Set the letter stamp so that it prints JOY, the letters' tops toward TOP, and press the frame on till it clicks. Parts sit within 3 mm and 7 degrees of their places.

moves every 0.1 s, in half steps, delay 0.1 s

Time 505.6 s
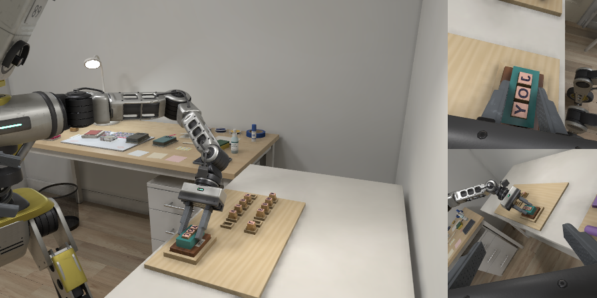C517 R409559389574542553537540416110e332598358 L476615439472570435408500540037e459550534

L500526500
L500530500
L499532501
L500530500
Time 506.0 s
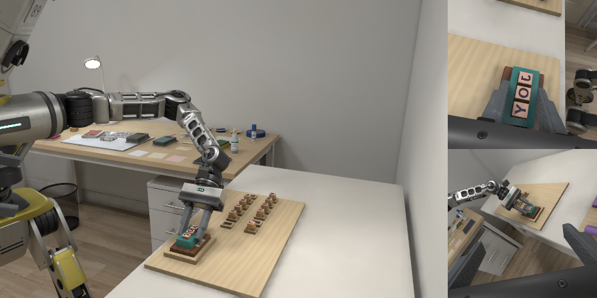C517 R409558389574542553537539416110e332598358 L476615439471570434408500540037e459550533

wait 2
L500516500
L500504500
L500498500
L500492500
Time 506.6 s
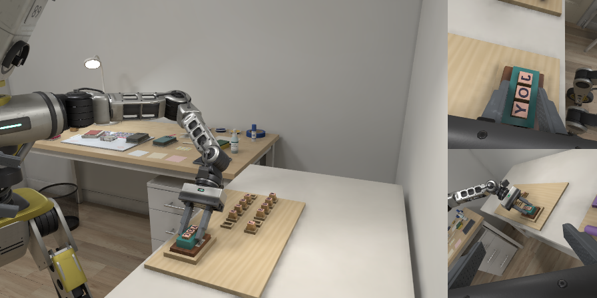C517 R410559389574542553537540416110e332598358 L476615439471570435408500540037e459551534

hold
hold
hold
L500504500
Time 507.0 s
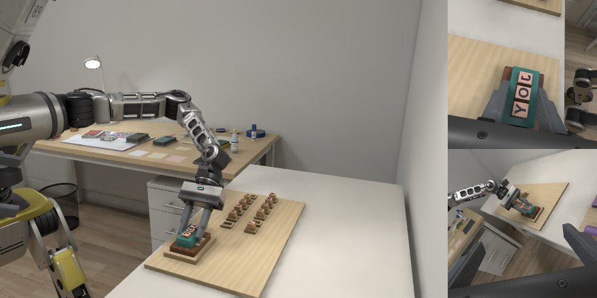C517 R410559389574542553537540416110e333598358 L476614439472571435408500540037e459550534

L500508500500500500513
hold
hold
hold
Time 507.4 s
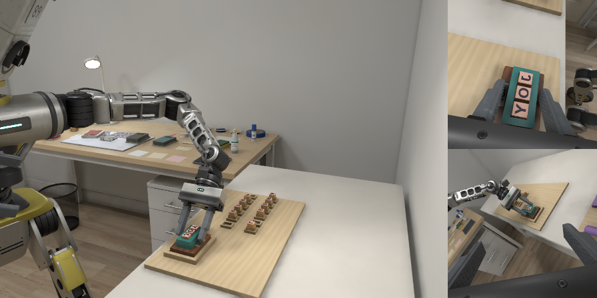C517 R410559389574542553537540416110e333598358 L476615439472571435408500540050e459550534

L500498500
L500482500
L500458503
L505430514
Re499500499 L511410527e485470528
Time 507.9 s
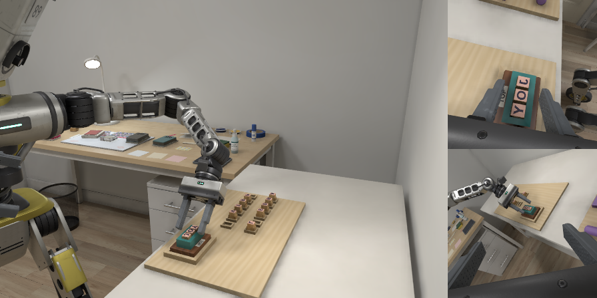C517 R410559389574542553537540416110e332598358 L476609440472571435408500540050e459549535

L518406540
L521418546
L517442539
L510464523
